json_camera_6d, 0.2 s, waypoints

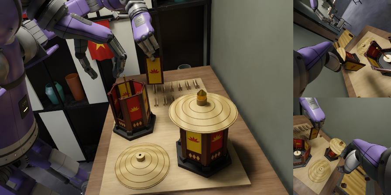R -97 -61 471, 15 83 54, 97 -22 7, 34, tips 15 22 124, 21 72 125, 4 71 125, -12 72 122. L 21 -134 681, 46 76 45, 5 -53 85, 0, tips 15 -36 125, 17 -51 125, 7 -45 63, -10 -43 56. Base. Camera 564, -15 -83 -54
{"right": {"position": [-0.097, -0.061, 0.471], "rotation": [-0.178, -0.515, 0.839, 0.973, -0.218, 0.073], "gripper": 0.034, "thumb": [0.015, 0.022, 0.124], "index": [0.021, 0.072, 0.125], "middle": [0.004, 0.071, 0.125], "ring": [-0.012, 0.072, 0.122]}, "left": {"position": [0.021, -0.134, 0.681], "rotation": [-0.886, 0.369, 0.282, 0.050, -0.529, 0.847], "gripper": 0.000, "thumb": [0.015, -0.036, 0.125], "index": [0.017, -0.051, 0.125], "middle": [0.007, -0.045, 0.063], "ring": [-0.010, -0.043, 0.056]}, "base": [0.000, 0.000, 0.000]}

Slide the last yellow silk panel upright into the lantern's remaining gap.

{"right": {"position": [-0.097, -0.060, 0.471], "rotation": [-0.177, -0.514, 0.839, 0.973, -0.218, 0.072], "gripper": 0.035, "thumb": [0.015, 0.022, 0.124], "index": [0.021, 0.072, 0.125], "middle": [0.004, 0.072, 0.125], "ring": [-0.012, 0.072, 0.122]}, "left": {"position": [-0.052, -0.120, 0.667], "rotation": [-0.842, 0.195, 0.504, 0.346, -0.522, 0.780], "gripper": 0.000, "thumb": [0.018, -0.047, 0.121], "index": [0.017, -0.045, 0.123], "middle": [0.007, -0.045, 0.063], "ring": [-0.010, -0.043, 0.056]}, "base": [0.000, 0.000, 0.000]}
